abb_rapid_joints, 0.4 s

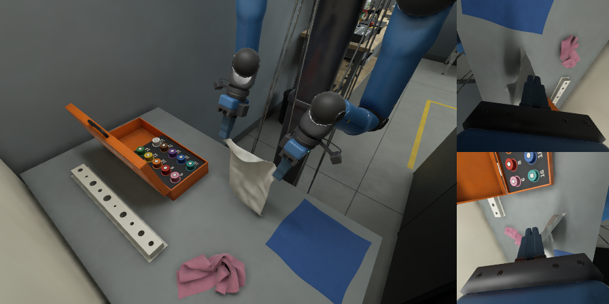R joints -35 -16 143 -13 -108 -61, 340 -96 255, 38 -1 -92, -92 0 -38, 1. L joints -16 -20 140 6 -100 -74, 345 115 224, 30 -19 -93, 95 0 31, 2. Torso joints 845. Base. Camera 772 252 701, -58 -44 -69, -63 77 4
T_ROB_R: MoveAbsJ [-34.5,-15.8,142.9,-13.4,-107.9,-61.5], vmax, fine, tool0;
T_ROB_R: g_MoveTo 1.4;
T_ROB_L: MoveAbsJ [-16.3,-19.6,139.9,5.8,-100.0,-73.6], vmax, fine, tool0;
T_ROB_L: g_MoveTo 1.7;
Set_torso [845.0];
Set_base [0.0,0.0,0.0];

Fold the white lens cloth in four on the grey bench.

T_ROB_R: MoveAbsJ [-32.4,-17.4,143.3,-12.7,-106.5,-62.9], vmax, fine, tool0;
T_ROB_R: g_MoveTo 0.0;
T_ROB_L: MoveAbsJ [-30.0,-16.0,145.2,-9.5,-109.1,-65.1], vmax, fine, tool0;
T_ROB_L: g_MoveTo 0.0;
Set_base [0.0,-0.2,0.0];
